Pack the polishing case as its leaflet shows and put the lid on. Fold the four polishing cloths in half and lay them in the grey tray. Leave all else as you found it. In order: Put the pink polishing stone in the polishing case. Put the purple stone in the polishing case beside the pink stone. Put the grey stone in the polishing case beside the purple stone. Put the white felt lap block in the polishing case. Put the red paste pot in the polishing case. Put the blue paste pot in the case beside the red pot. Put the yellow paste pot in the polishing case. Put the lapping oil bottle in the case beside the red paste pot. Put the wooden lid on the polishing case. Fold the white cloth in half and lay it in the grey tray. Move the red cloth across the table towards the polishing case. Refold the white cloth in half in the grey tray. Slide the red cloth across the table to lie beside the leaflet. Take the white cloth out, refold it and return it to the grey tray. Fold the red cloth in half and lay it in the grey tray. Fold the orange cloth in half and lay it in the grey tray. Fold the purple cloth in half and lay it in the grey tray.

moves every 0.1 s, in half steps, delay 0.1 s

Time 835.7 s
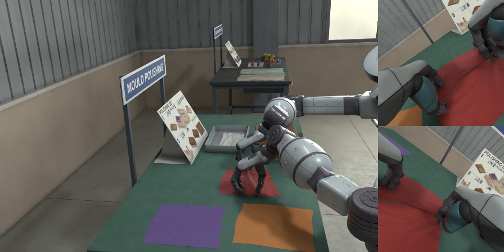C518 R553677628499600501402499521000t522551652i529568654m506566653e630639726 L548679580499600500598501480046t521475654i530409655m506409655e613642466

hold
L500506500m500500499
hold
hold
Lt500499499
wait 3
Lt500497500i500504500m500502500
Lt500496501i500505500m500504501
Li500505500
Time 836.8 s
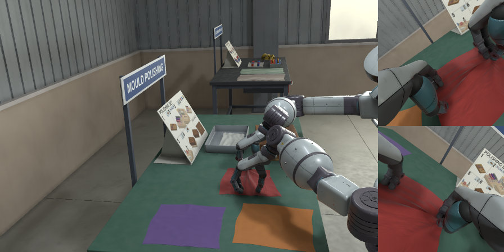C518 R554677628499600501402499521000t522551652i529568654m506566653e630639726 L548679580499600500598501480046t521476653i530409655m506409654e613643466

Lt500495500i500506500m500505500
Lt500494500i500505500m500506500
Li500505500m500506500
Lt500493500i500506500m500505500
Lt500492500i500505500m500506500
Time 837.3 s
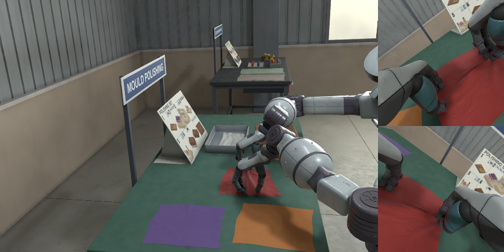C518 R554677628499600501402499521000t522551652i529568654m506566653e630639726 L549678580500600500598501480036t521473654i530418655m506417655e613642466

Lt500491499i500506500m500506500
Lt500490499i500506500m500506500
Lt500489499i500506500m500506500
Li500506500m500506500
Lt500491499i500507500m500506500
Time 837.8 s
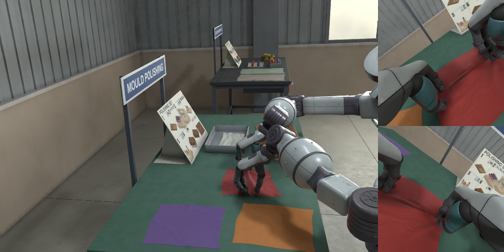C518 R554677628499600501402499521000t522551652i529568654m506566653e630639726 L549678580500600500598500480022t521468654i530427655m506426655e613642467

Lt500490499i500507499m500506499
Li500508499m500506499
Lt501490499i500507499m500505500
Lt501490499m500505500
Lt501490499m500504500
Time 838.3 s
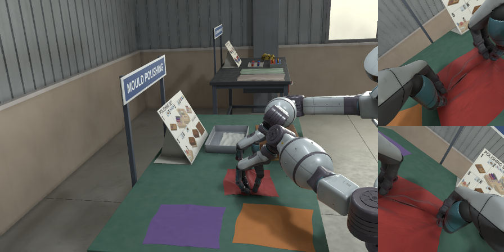C518 R554676628499600501402499521000t522551652i529568654m506566653e630639726 L549678580499600500598501480006t521462654i530436655m506435654e613642466

Lt500491499
Lt500489499
Lt500489499
Lt501488498
Lt501488496i500502499m500502499
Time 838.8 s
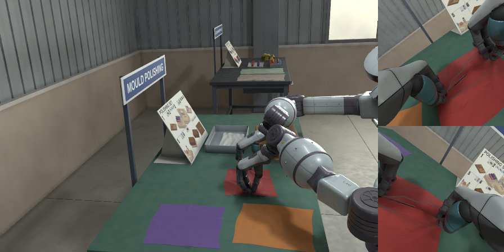C518 R554676628499600501402499521000t522551652i529568654m506566653e630639726 L549678580500600500598501480000t521456655i530439654m506439654e613642466

Lt502481494i499509497m500505498
Lt503474490i499514494m500507496
Lt503473489i499516493m501508496
hold
Li496513494
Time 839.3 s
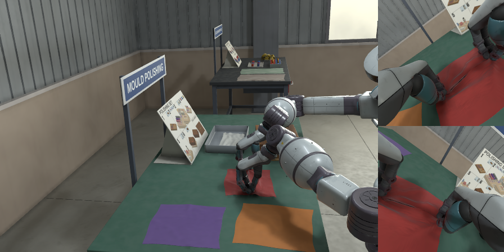C518 R554677628499600501402499521000t522551652i529568654m506566653e630639726 L549678580499600500598501480000t520450654i533441654m506440654e613642466

Li494509496
hold
Li497513494
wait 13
R499498502 L499504502
R499496502 L499500502
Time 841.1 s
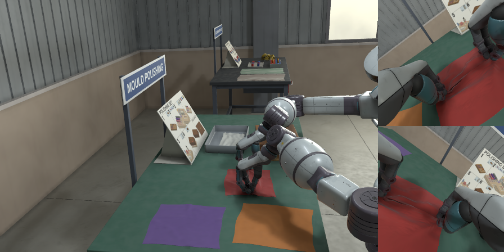C518 R554677628499600501402499521000t522551652i529568654m506566653e630639726 L549678580499600500598501480000t521450654i532442654m506440654e613642466

R500492500 L497496500
R500490500 L497490500
R501486498 L497484500
R503484500 L497480500
R503484500 L496480502
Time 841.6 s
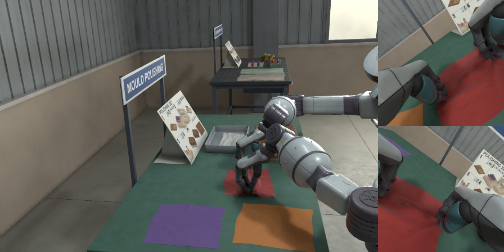C518 R553674628499600501402499521000t522551652i529568654m506566653e630638726 L548677580499600500598501480000t520449654i532442654m506440654e613642467

R500484500 L496480502
R500482500 L496480502
R500482500 L497480500
R500482500 L497480500
R500482500 L497480500
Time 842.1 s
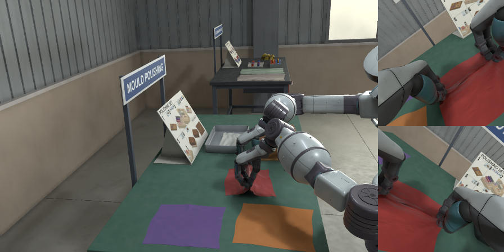C518 R554670628499600501402499521000t522551652i529568654m506566653e629636726 L547672581499600500598501480000t520449654i532442654m506440654e611640468

R500482500 L497480500
R500484500 L497480500
R500486500 L497482500
R500488500 L497484500
R500490500 L497488500
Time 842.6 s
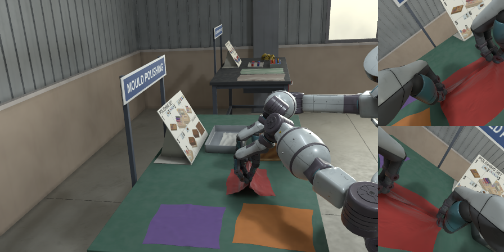C518 R554666628499600501402499521000t522551652i529568654m506566653e629635726 L547667581499600500598501480000t520449654i532442654m506440654e610639469

R500492500e500490503 L497492500
hold
hold
hold
hold
hold
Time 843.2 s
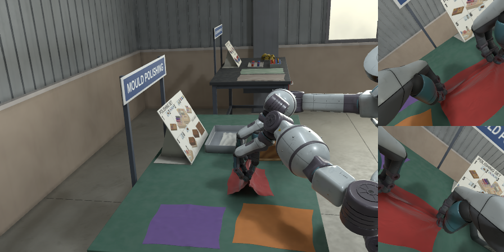C518 R554664628499600500402499521000t522551652i529568654m506566653e629633726 L546665581499600500598501480000t520449654i532442654m506440654e610638469

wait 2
R500496500 L500494500
R500490500500498500500 L499490502
R500482500 L499482502
R499478502 L498478503e493486507
R499472504 L497470505500498500500e490482508
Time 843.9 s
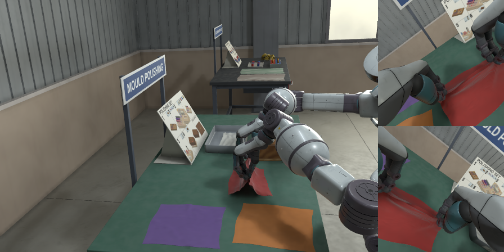C518 R554662628499600500402499520000t522551652i529568654m506566653e629632726 L546663581499600500598501480000t520449654i532442654m506440654e609638469

R498466506 L497466508
R499460512 L498462510
R499456516500498500500e506474509 L496456517
R501452523e511472515 L496452524
R501450530e513472516 L498450530
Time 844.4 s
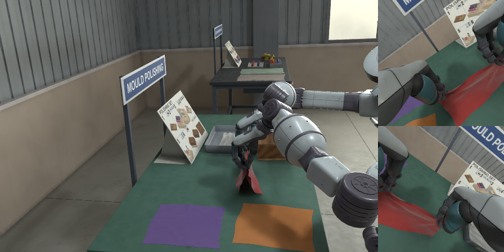C518 R554653630499600501402499519000t522551652i529568654m506566653e629628727 L545653584499600500598501481000t520449654i532442654m506440654e606634472

R502452538e518476523 L499452540
R502458546500502500500e522480525 L498456545
R503460548e525482527 L499460550
R503462551500502500500e527484528 L501464552500502500500
R505466552e528488529 L502466553
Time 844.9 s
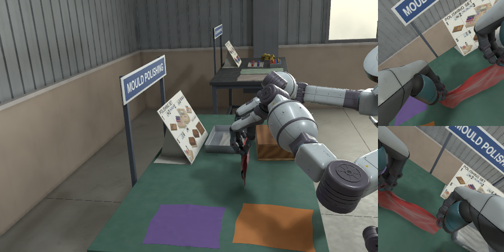C518 R554642641499600500402499520000t522551652i529568654m506566653e634622732 L545642594499600501598501480000t520449654i532442654m506440654e598629482

R505468555500502500500e531488532 L501470554500502500500
R506472558500502500500e533488530 L503472558
R508476559e536490532 L505476559499502502500
R509482560500502500500 L509480560
R509486560 L511486561500502500500
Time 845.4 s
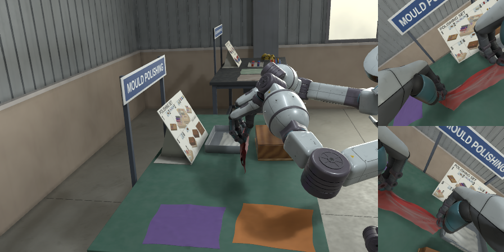C518 R556634655499600500402499521000t522551652i529568654m506566653e642619740 L545635608499600500598501479000t520449654i532442654m506440654e591624496

R511492561 L511492561
R512496562 L510496563
R514500561 L512498562e481486555
R514500561 L512500562
R514500561e547498530 L515500562
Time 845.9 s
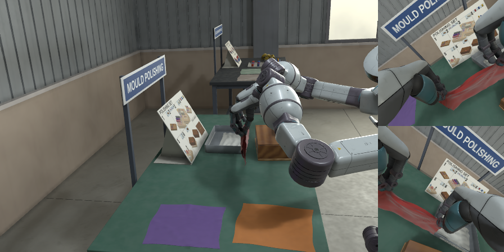C518 R559633670499600500402499522000t522551652i529568654m506566653e652620748 L548633624499600500598501478000t520449654i532442654m506440654e585622510

R513502558 L513502558
R510500539 L510500539
R504502515
hold
hold
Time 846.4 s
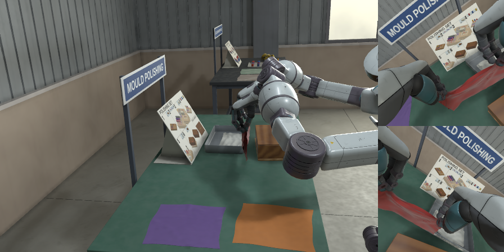C518 R561633680499600500402499522000t522551652i529568654m506566653e661621754 L551634634499600500598501478000t520449654i532442654m506440654e583621520

hold
R506500526 L506500526
R511500551 L512500550
R515500566 L515502566
R513502565 L515500566
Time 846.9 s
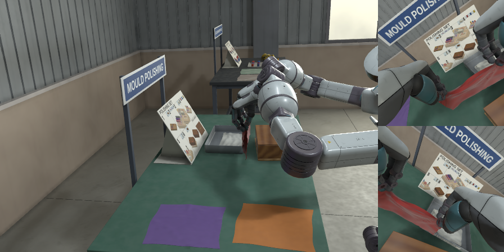C518 R562633685499600500402499522000t522551652i529568654m506566653e664621756 L552634639499600500598501478000t520449654i532442654m506440654e582621524

R514502561 L512502562e491488558
R513502558e548496522 L514500561
R515500559 L514500561
R514498561500500500500 L515498562
R514502564 L515502562
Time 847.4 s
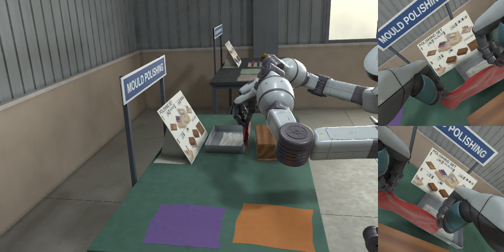C518 R565633701499600500402499522000t522551652i529568654m506566653e676622762 L555634655499600500598501478000t520449654i532442654m506440654e580618539

R512502562 L514502564
R512500562 L512500562
R515500562 L514500561e502472553
R515500562e542498513 L515500562e505442542
R514502561e542496513 L515502562e509428536
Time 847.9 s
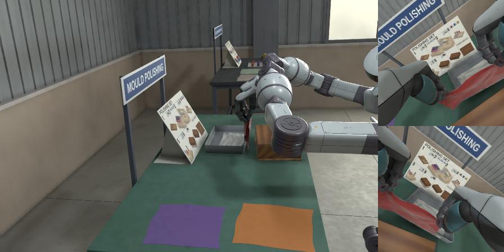C518 R569634717499600500402499522000t522551652i529568654m506566653e687623765 L559634671499600500598501478000t520449654i532442654m506440654e580616554

R514500561 L515500562e510450546
R514506561 L514504561e509476550
R515514559 L515514559
R515520555 L515518555
R517526546 L515526545
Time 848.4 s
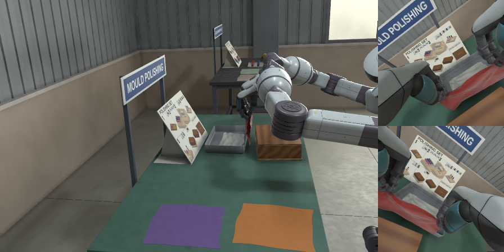C518 R572635732499600500402499522000t522551652i529568654m506566653e697623768 L562636686499600500598501478000t520449654i532442654m506440654e582606566

R513530534 L512530535
R507534522 L508534523
R504534512 L505536511
R502532504 L502532504
R503526500 L502526501e498510499
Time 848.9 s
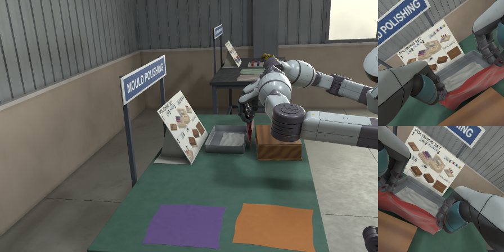C518 R575643739499600500402499522000t522551652i529568654m506566653e704625769 L565644693499600500598501478000t520449654i532442654m506440654e583610573

R501518498e507498500 L503518500e498506499
R500514500 L501514498e500502497
R500506500
L498504499
hold
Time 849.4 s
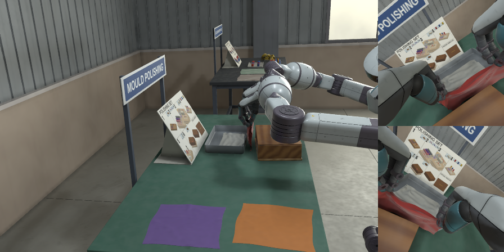C518 R575647738499600500402499522000t522551652i529568654m506566653e706625770 L565647693499600500598501478000t520449654i532442654m506440654e582611573

hold
hold
hold
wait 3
R496502502 L496502502
R490504503 L490504503
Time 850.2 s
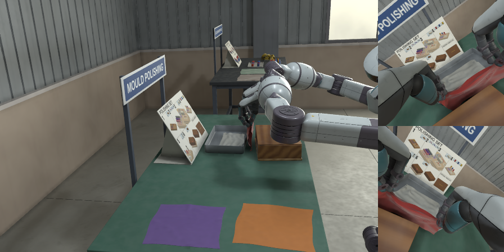C518 R575647738499600500402499522000t522551652i529568654m506566653e706625770 L565647692499600500598501478000t520449654i532442654m506440654e582612572

R483506503 L485506504
R478506504 L479506505
R475508504 L475508504
R472510505 L472510505
R471512507500500500500 L471512507
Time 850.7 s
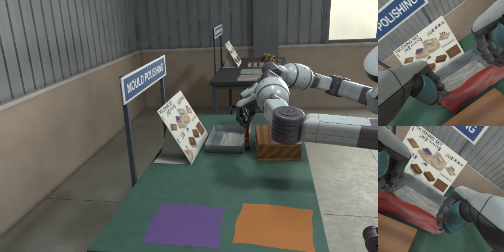C518 R571648739499600500402499522000t522551652i529568654m506566653e703626769 L561649694499600500598501478000t520449654i532442654m506440654e582613573

R471514507 L473514508
R471516507 L471514507
R471516507 L471516507
R471514507 L471516507
R473516508 L474518506e500502503
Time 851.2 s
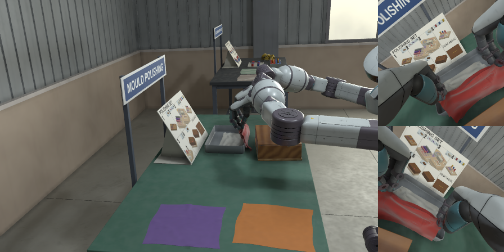C518 R564652741499600500402499522000t522551652i529568654m506566653e697628768 L553652695499600500598501478000t520449654i532442654m506440654e583615575

R474516506 L472516505
R474516506 L472516505
R472516505 L472516505
R473518508 L474518506
R472520505 L474518506
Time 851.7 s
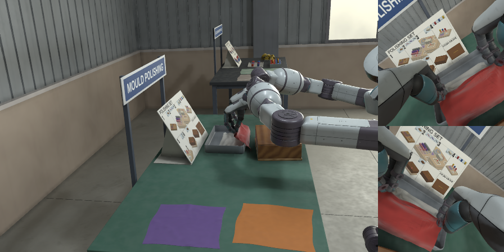C518 R557656743499600500402499522000t522551652i529568654m506566653e691630767 L547656697499600500598501478000t520449654i532442654m506440654e583617576

R474520506 L475520507
R475520504 L474520506
R477520506 L477522506
R477520506e482500495 L477522506
R477522506 L477522506
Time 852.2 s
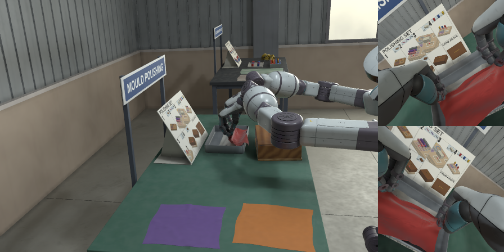C518 R550661744499600500402499522000t522551652i529568654m506566653e686632765 L540661698499600500598501478000t520449654i532442654m506440654e583620578

R477522506 L475522504
R478524504 L478522504
R478524504 L478524504e501506506
R479524505 L479524505
R479526505 L479524505
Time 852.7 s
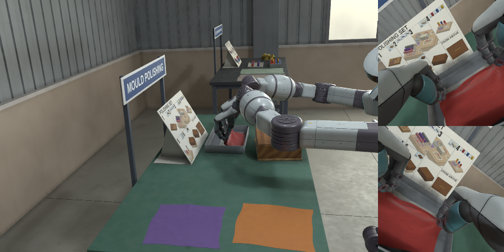C518 R544666745499600500402499522000t522551652i529568654m506566653e682633763 L534667699499600500598501478000t520449654i532442654m506440654e584623580

R479524505 L479524505
R482522502 L482524505
R485520504 L485520504
R489516502 L489514502
R493510503 L492510501
